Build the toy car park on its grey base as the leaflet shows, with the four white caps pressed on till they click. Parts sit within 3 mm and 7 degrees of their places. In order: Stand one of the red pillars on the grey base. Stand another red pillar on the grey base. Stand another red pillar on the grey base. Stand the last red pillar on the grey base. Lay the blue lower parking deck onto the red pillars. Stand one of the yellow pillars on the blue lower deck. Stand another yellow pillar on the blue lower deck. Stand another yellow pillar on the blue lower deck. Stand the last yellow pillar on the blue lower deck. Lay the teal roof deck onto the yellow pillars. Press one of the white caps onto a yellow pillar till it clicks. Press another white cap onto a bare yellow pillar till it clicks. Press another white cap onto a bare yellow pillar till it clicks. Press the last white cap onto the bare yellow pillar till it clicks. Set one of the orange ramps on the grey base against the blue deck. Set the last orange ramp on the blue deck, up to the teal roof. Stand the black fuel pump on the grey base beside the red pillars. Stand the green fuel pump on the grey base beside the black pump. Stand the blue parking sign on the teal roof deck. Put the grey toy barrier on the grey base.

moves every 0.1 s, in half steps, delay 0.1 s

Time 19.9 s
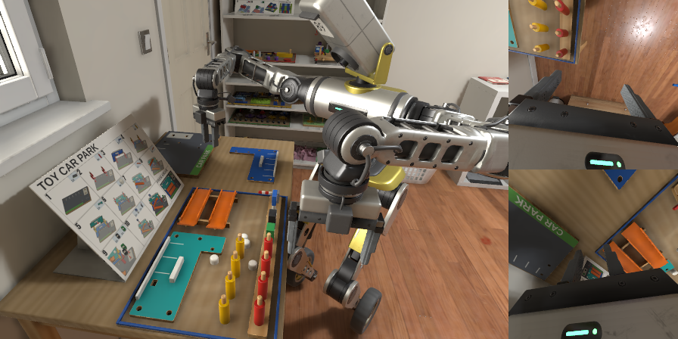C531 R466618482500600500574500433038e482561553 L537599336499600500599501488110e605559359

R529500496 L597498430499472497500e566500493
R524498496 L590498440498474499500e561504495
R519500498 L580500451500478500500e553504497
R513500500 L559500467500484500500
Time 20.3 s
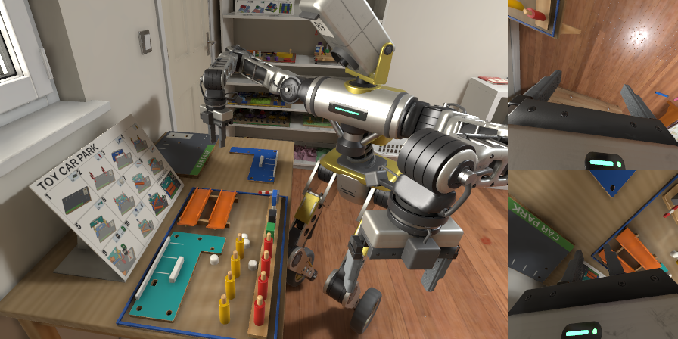C531 R471618481500600500574500433038e482561553 L556599322500600500600500507110e618559357

R509500500 L537500480500492500500
L515500492
L504500497500498500500
hold
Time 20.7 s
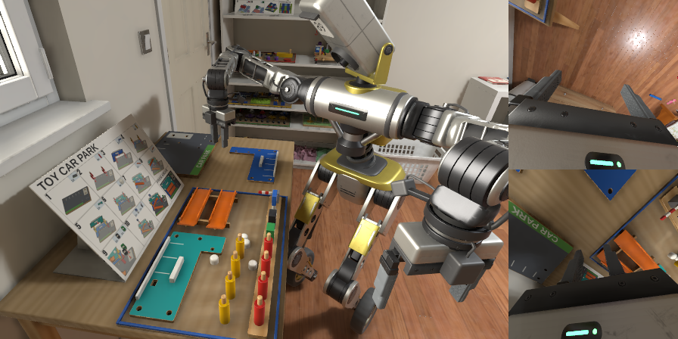C531 R472618481500600500574500433038e482561553 L561599320499600500599501511110e621560357

hold
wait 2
R498500499
R496502494496500503500
R489504486493500505500
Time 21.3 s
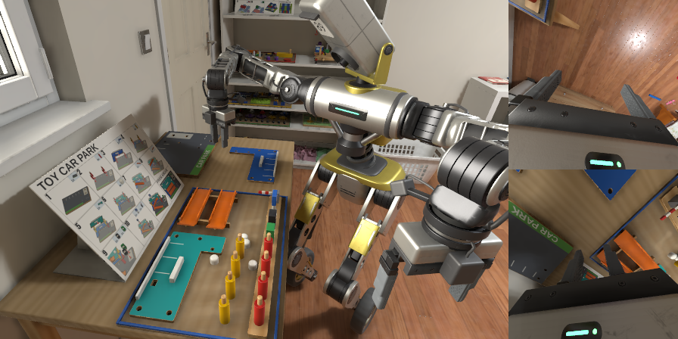C531 R472618481500600500574500433038e482561553 L561599320499600500599501512110e621560357

R482504478487500507500
R474504467481500511500
R466502456475500514500e498520504
R461500445469500518500e496528503
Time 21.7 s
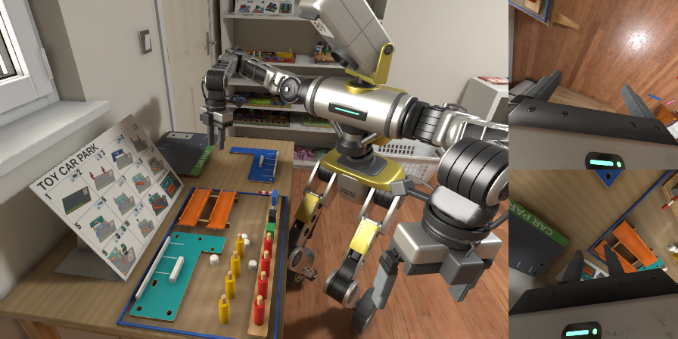C531 R467619475493599489574498433038e481564553 L561599320499600500599501512110e621560357

R456494436465498521500e496532504
R452486425461494525500e494530499
R451478415455492527500e493530496
R454464408451488531500e490530493
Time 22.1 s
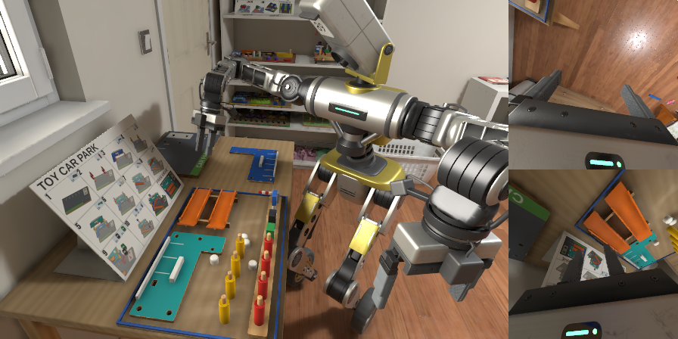C531 R457617461478590463577493436038e480571553 L561599320499600500599501512110e621560357

R460448400449484535500
R468430395445480539500
R478410391442474545500e486530479 Le500502500
R495388393441468551500e481526475
